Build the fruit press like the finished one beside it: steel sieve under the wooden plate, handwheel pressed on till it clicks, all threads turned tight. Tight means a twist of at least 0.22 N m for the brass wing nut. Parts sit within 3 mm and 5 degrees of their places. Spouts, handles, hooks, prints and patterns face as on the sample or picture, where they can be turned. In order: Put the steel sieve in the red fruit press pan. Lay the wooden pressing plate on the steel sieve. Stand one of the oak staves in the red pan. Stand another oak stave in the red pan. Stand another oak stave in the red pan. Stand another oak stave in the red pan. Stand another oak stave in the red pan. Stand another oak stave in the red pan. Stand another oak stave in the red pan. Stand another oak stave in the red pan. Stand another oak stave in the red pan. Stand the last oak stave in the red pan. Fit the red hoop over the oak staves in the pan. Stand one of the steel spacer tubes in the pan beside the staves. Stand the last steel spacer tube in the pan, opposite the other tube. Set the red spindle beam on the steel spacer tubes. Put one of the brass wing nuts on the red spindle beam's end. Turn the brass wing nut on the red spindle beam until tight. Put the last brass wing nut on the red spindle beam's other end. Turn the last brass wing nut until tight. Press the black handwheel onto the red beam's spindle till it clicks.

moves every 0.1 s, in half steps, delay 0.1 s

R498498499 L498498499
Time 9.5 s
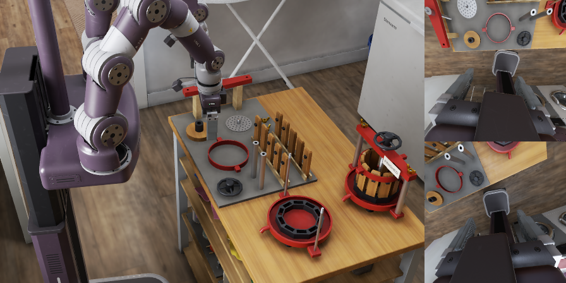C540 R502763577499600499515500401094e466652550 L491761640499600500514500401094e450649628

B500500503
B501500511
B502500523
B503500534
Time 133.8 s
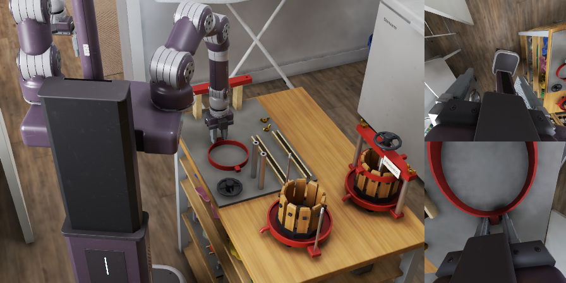C540 R510850666500600500407500462030e504724654 L378761672500600499600500492094e380649629

hold
R500498500
R500498500502500501470
hold
hold
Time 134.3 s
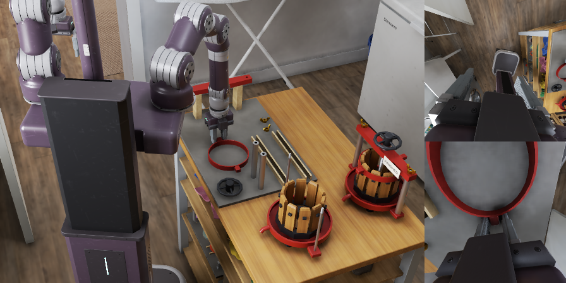C540 R510850666500600500407500462022e504724654 L378761672500600499600500492094e380649629

hold
hold
hold
R499488498500500500500
R499472498
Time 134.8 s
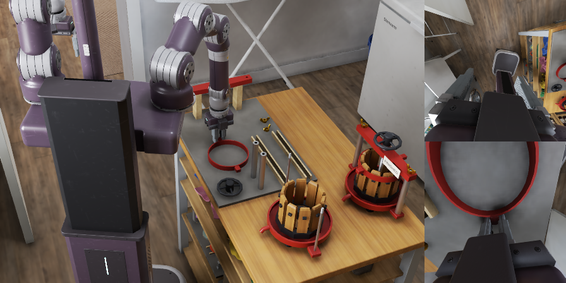C540 R510850666500600500407500462018e504724654 L378761672500600499600500492094e380649629

R501446498
R501414498
R499394498
R497386497
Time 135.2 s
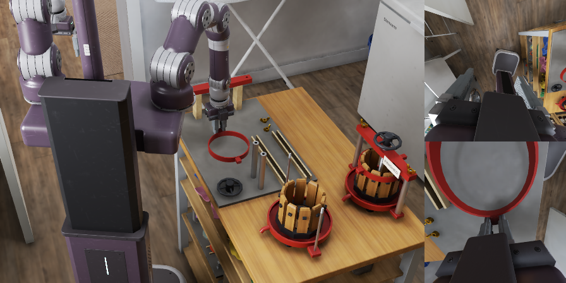C540 R510837666500600501407501462018e504714652 L378761672500600499600500492094e380649629

R500386492498494499500
R503388482498486499500
R506394464498478501500
R510404445498476501500
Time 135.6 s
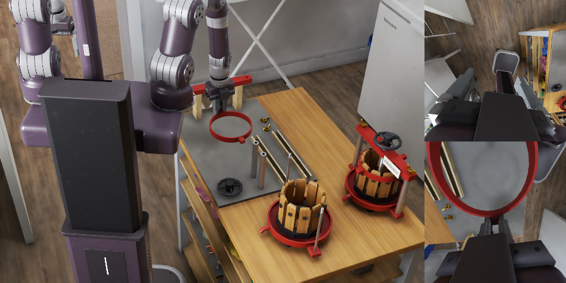C540 R511813664501600501410501456018e502692646 L378761672500600499600500492094e380649629

R514422423498474499500
R518440407496472499500
R524456396496468499500
R527470393496466499500
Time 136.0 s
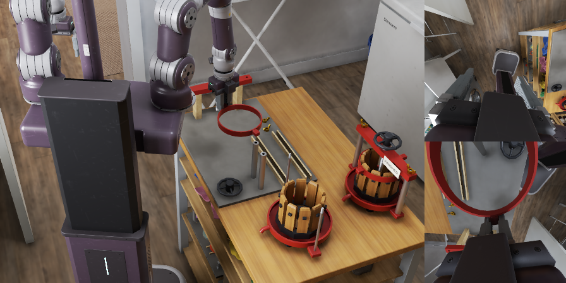C540 R514798647500600501421501439018e502675632 L378761672500600499600500492094e380649629

R528478394496464499500
R529484398496464499500
R531486401496462499500e519490435 Le499500502
R530488404496462499500e516490436
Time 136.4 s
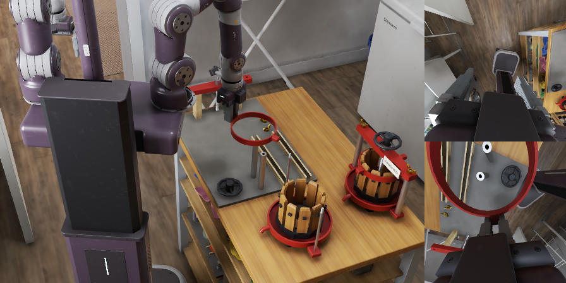C540 R520794626500600501440501420018e506669618 L378761672500600499600500492094e380649629

R531488407496462499500e516490438
R533488407496462499500e514492437
R535488406496462499500e512494437
R538490405497462497500e511496439
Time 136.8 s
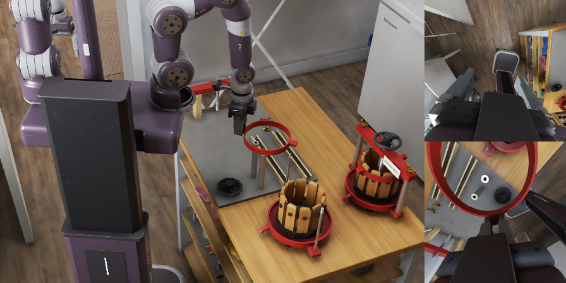C540 R526793608499600501465501406018e510668604 L378761672500600499600500492094e380648630

R541492401497462497500e511500439
R544494398497464497500e513504439
R547498395497464497500e517510440
R549502395497466497500e519518441 Le500502500
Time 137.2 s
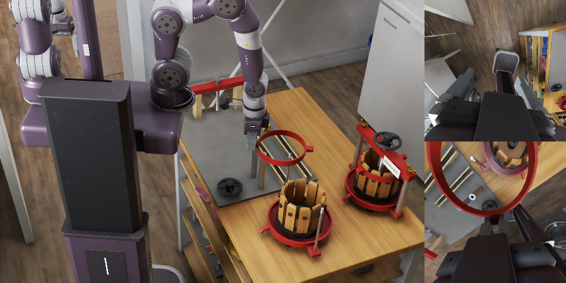C540 R535792588499600502492502400018e513668591 L378761672500600499600500492094e380648630

R551510396497468497500
R552520398495472496500
R549536408495474496500
R543554423497476497500
